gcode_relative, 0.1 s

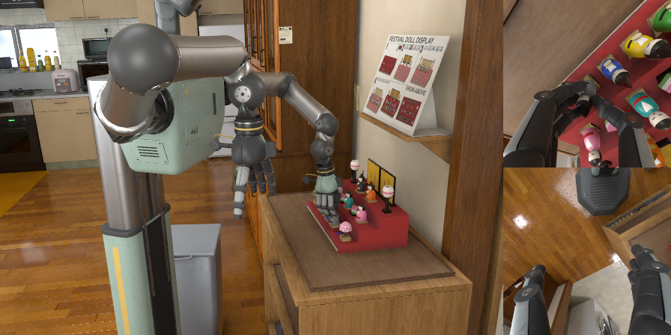R 337 -186 369, 0 0 -100, 0 100 0, 126, tips 0 -75 145, 23 74 147, 0 74 147, -23 74 147. L 405 400 104, 15 11 -98, 31 94 15, 16, tips 0 15 145, 23 -10 146, 0 -19 147, -23 -10 146. Base. Camera 675 -1021 727, -35 88 -30, 93 36 -4

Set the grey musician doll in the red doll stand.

T1 G91 G1 X0.2 Y-0.3 Z-0.1
T2 G91 G1 X0.5 Y1.7 Z-1.1 A-1.5 B0.5 C0.0 S1.3
